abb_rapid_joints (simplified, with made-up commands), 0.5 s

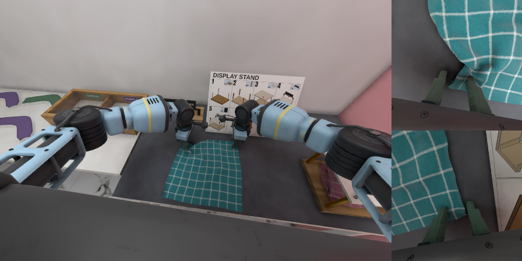R joints 92 17 -97 62 84 -72 -43, 569 -121 818, -1 4 -100, 100 -1 -1, 35. L joints 89 20 -93 72 78 -74 -46, 534 106 817, -2 -4 -100, -99 16 1, 35. Torso joints 473. Base. Head 8 50. Camera 145 11 1388, 64 9 -77, 14 -99 0
T_ROB_R: MoveAbsJ [91.8,17.4,-96.9,62.4,83.9,-71.8,-43.1], v10, fine, tool0;
T_ROB_R: g_MoveTo 34.7;
T_ROB_L: MoveAbsJ [88.9,20.2,-93.2,72.4,78.3,-74.4,-45.5], v10, fine, tool0;
T_ROB_L: g_MoveTo 35.2;
Set_torso [472.8];
Set_base [0.0,0.0,0.0];
Set_head [8.0,49.9];

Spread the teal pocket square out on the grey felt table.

T_ROB_R: MoveAbsJ [91.0,16.8,-96.9,61.1,83.6,-71.1,-43.7], v20, fine, tool0;
T_ROB_L: MoveAbsJ [88.2,19.7,-93.3,71.3,77.9,-73.8,-46.1], v20, fine, tool0;
Set_base [0.0,-0.1,0.0];
